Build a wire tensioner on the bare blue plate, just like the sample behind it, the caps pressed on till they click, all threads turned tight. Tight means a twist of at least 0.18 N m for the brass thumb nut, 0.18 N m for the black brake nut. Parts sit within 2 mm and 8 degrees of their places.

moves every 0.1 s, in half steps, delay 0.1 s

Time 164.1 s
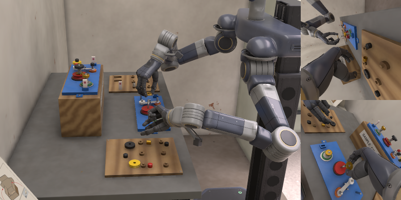C523 R501650613500600500422500438025t515527624i524566625m506567625r490542556l478542550e527640696 L498658545417553515482500402041t515481624i524425625m506426625r490460566l478461559e606649508

hold
hold
hold
hold
hold
R501498504
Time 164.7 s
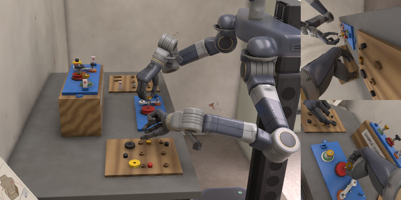C523 R501653612500600500422500438025t515527624i524566625m506567625r490542556l478542550e528642695 L498660545417553515482499402041t515481624i524425625m506426625r490460566l478461559e606651509

L501496504
hold
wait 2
Lt500501501i499499501
Lt500507502i498491502m499508497
Lt500518501i495480501m499522480
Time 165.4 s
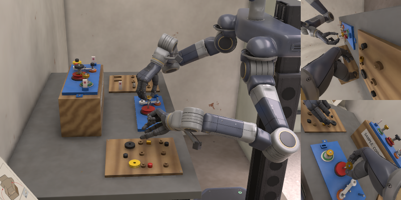C523 R501653612500600500422500438025t515527624i524566625m506567625r490542556l478542550e528642696 L497660545417553515482499402042t515482625i523424626m506426625r490460566l478461559e606650509

Lt500525499i493477499m499529461
Lt500523497i494480496m500519457
Li498489497m500505475
Li498496498m501501493
Lm501501496
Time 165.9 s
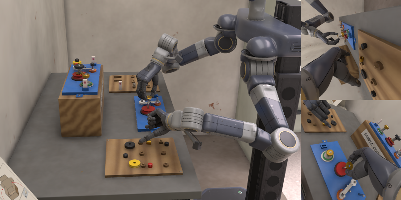C523 R501653612500600500422500438025t515527624i524566625m506567625r490542556l478542550e528642696 L497660545417553515482499402069t515510623i516398625m505456578r490460566l478461559e606650509

Li499497499
Lm500500497
R501500502 Lt501490502i500505501
R503506503 Lt501484501i500512501
R503510503502498499500 Lt500485498i500512501
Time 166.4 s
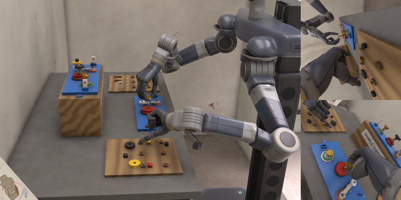C523 R501653612500600500422500438025t515527624i524566625m506567625r490542556l478542550e528642696 L497660545417553515482499402063t515507624i515400625m506457574r490460566l478461559e606650509

R503510503 Lt500489492i500510493
R501506502 Lt500488485i500511487
R501504502 Lt501490486i501511483
R503502500 Lt501488490i501510489
Lt501490496i501510495
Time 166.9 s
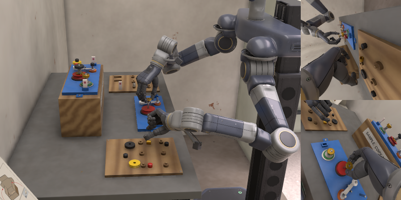C523 R501655612500600500422501437024t515527624i524566625m506566625r490542556l478542550e529644696 L497660545417553515482499402031t516485609i516422610m506457574r490460566l478461559e606650509

R504500502 Lt501494498i501509499
R503500503
R500500503
hold
R501500502
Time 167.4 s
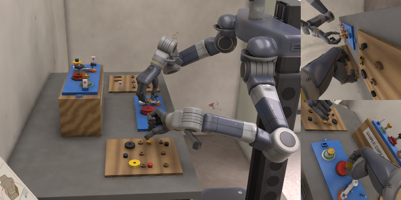C523 R501655612500600501422501437024t516527624i524566625m506566625r490542556l478542550e529644696 L497660545417553515482499402018t517477606i517432608m506457574r490460566l478461559e606650509

hold
Lt499504501i500501500
Lt499505500i500501500
Lt500499500i500500501
Li500499500
hold
Li500501499
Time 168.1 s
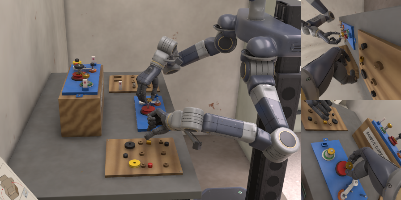C523 R501656612500600501422501437024t516527624i524566625m506566625r490542556l478542550e529644696 L497660545417553515482499402020t517479606i517432608m506457574r490460566l478461559e606650509

R501502502 Li500501500
R503508503498502501500 Lt500499500i500501500
R503522503 Lt500496499i500504499m500500498r500500498l501500499
R501534502 Lt500499500i500499500m500500499r500500499l501500500
R501530502 Lt500499500i500499500m500500501r500500501
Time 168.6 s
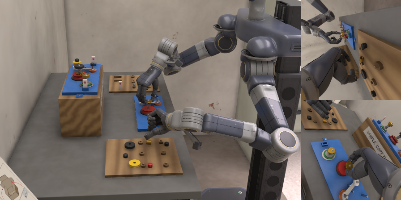C523 R501658612500600500422500438024t516527624i524566625m506566625r490542556l478542550e530646697 L497660545417553515482499402016t517475606i517433607m506457574r490460566l479461559e606650509

R501518502 Lr500500501
R501510502
hold
hold
R501498502t500508498i499496499m500495498r500501500
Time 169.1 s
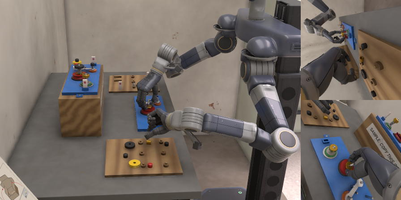C523 R501663612500600500422500438025t516527624i524566625m506566625r490542556l478542550e533649697 L497660545417553515482499402015t517474606i517432607m506457575r490460566l479461559e606650509

Rt500502500i500499500m500499500r500501500
R501496502t500499500i500501500m500501500r500499500
Rt500498500i500503500m500503500r500499500
R503486503t500497500i500504500m500504500
R502474506t500495500i500505500m500506500r500500501l500500501
R497466524t500495500i500504500m500505500r500500503l501497503e493480516
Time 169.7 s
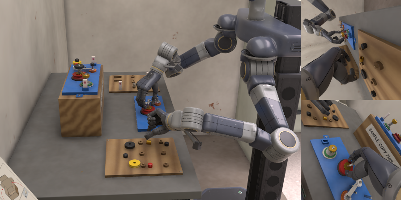C523 R501661613500600500422500438032t516523625i524570625m506570625r490542556l478542550e532648697 L497660545417553515482499402015t517474606i517432607m506457575r490460566l479461559e606651509

R492464549i500503500r500499504l501498505e502482533
R484472577r500499507l500499503e520496551
R479484596r500499505l500500505e536508564
R477492606r500499504e546512566
R477496606r500500502l501499504e550512559
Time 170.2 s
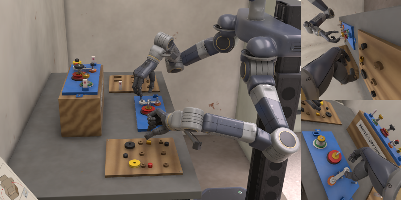C523 R497654628500600500422499438040t515519625i524574625m506574625r490540563l478540556e536646708 L497660545417553515482499402015t517474606i517432607m506457575r490460566l479461559e606651509

R477496603r500500502l500500502e550510552
R477496603l500500501e547508546
R476496604e545506541
R476498604e541502536
R478498600e536500530
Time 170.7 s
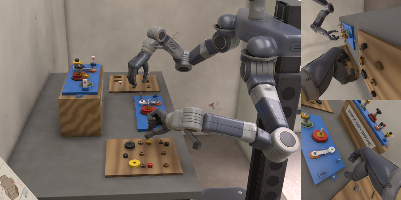C523 R490653660500600500422499438040t515519625i524574625m506574625r490540566l479539560e549649722 L497660545417553515482499402015t517474606i517432607m506457575r490460566l479461559e606650509

R481498595e529498525
R483504582e525498521
R486512567
R492522543
R497530521
